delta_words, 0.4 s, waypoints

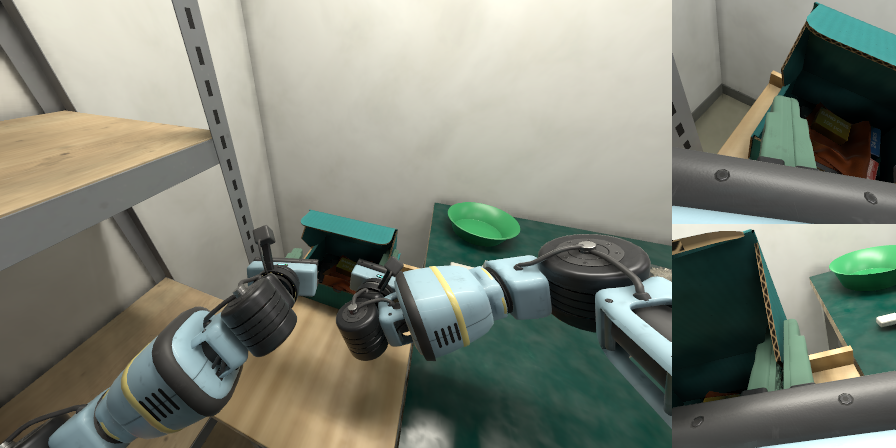R 127 383 408, 41 8 91, 91 2 -41, 3. L -82 352 375, 7 37 93, 100 0 -7, 0. Base. Head -8 36. Camera 526, 0 59 81, 100 0 0

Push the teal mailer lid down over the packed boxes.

R left 17 down 2 away 8 tipaway 0 open 1 L right 10 up 54 near 6 tipnear 6 cw 1 tipleft 1
